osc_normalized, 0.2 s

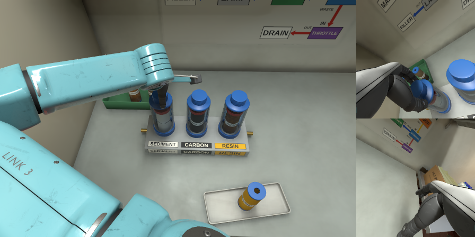R 460 -105 258, 0 0 -100, 100 0 0, 96, tips 15 -12 123, 21 106 124, 4 106 125. L 379 523 215, 0 -1 -100, -69 -72 0, 50, tips 15 -14 125, 21 -79 126, 4 -79 125. Base. Camera 71 256 671, 48 32 -82, 53 -85 -2

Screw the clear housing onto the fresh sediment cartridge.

[0.000, 0.000, 0.000, 0.000, 0.000, 0.000, -1.00, 0.000, 0.000, 0.000, 0.000, 0.000, 0.000, 0.000, 0.000, 0.000, 0.000, 0.002, 0.003, -0.005, -0.002, 0.536, 0.11, 0.001, -0.034, 0.000, 0.000, 0.029, 0.000, 0.000, 0.020, 0.007, 0.000, 0.000, 0.000]
